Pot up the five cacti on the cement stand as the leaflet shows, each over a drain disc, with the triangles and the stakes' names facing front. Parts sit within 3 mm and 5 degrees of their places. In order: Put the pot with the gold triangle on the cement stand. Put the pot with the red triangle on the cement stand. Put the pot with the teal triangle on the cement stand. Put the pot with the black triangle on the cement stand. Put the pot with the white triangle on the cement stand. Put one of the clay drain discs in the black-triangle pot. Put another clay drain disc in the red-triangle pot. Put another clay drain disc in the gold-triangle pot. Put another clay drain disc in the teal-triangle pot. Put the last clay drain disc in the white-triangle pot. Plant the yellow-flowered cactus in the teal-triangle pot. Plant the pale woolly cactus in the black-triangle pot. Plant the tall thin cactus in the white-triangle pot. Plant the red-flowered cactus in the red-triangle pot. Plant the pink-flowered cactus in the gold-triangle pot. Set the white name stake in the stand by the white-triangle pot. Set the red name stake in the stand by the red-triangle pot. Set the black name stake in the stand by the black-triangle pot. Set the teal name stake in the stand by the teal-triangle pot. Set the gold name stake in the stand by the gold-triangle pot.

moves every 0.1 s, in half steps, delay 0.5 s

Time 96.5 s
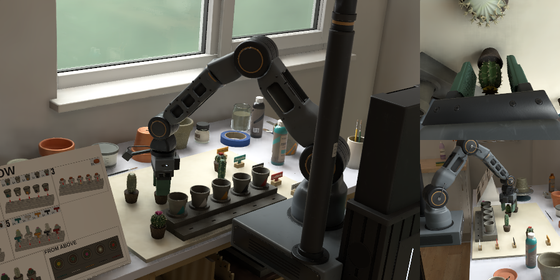C521 R476698671500600500479500598053e534590649

R500500500500500500460
R500500500500500500467
hold
hold
R500488500
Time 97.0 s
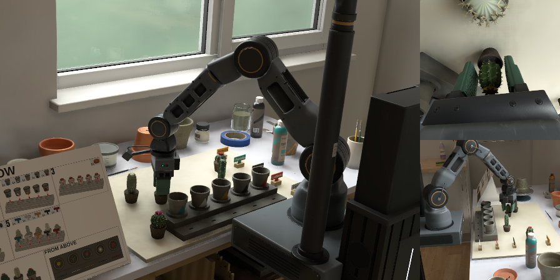C521 R476698671500600500479500598042e534590649

R500466498
R503438492500502500500
R507414483
R512406466500506500500
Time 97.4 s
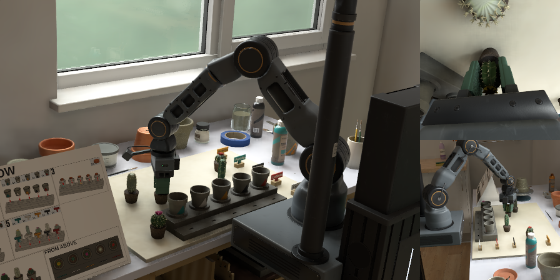C521 R476698671500600500479500598029e534590649

R520410447500512500500
R525434427500518498500
R532462412498522498500
R533484406498524500500
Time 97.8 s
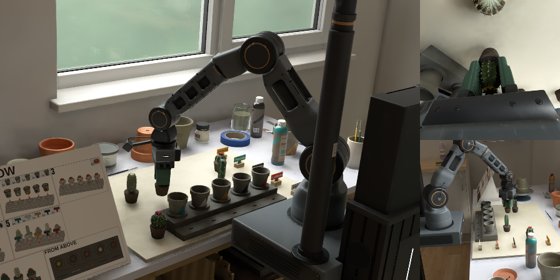C521 R476685669500600500480500598029e540584646

R535496409500522500500
R528508426500516500500
R517518452498510500500
R508518477
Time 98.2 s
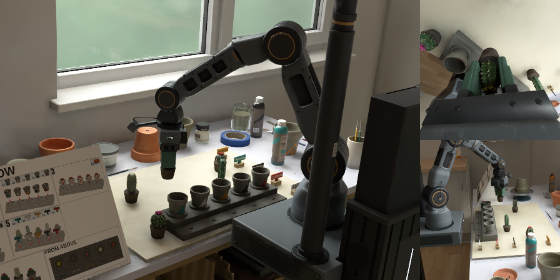C521 R482671655500600500493500600029e552576638

hold
hold
hold
R502504500
